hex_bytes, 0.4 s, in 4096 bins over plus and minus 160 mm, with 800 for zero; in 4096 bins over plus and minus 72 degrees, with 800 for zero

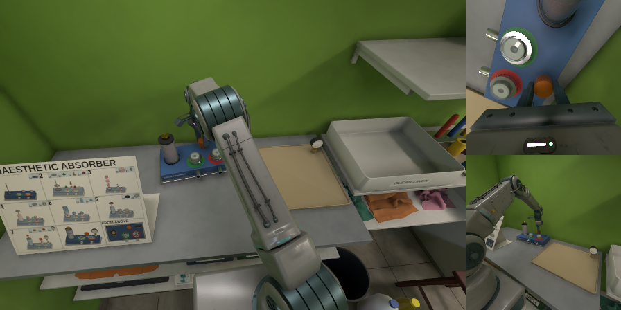R -132 637 674, -1 100 0, -70 0 72, 37. Base. Camera 722, 0 73 68, 100 0 0

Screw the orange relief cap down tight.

8018018037FA801BC1C13800800800
